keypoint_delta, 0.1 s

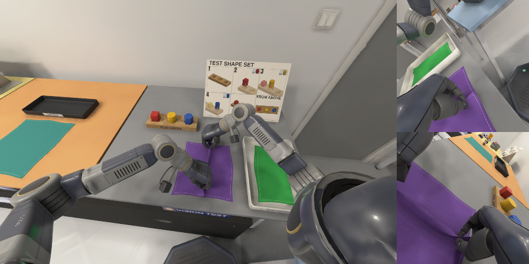R 53 567 423, 1 100 -1, -99 1 14, 0, tips 16 40 122, 17 54 124, 7 45 63, -10 43 56, -22 41 51. L 7 566 233, -1 100 -1, -99 -1 14, 0, tips 16 -51 123, 16 -65 125, 6 -45 68, -10 -40 58, -21 -41 53. Base. Camera 588, 0 74 67, 100 0 0

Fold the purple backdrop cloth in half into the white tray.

R499486500505500500496500501t501514495i502485494m500500500r500500500l500500500 L500486500496499501505499500t502482491i503518493m500500497r500499498l500499499 B500500500
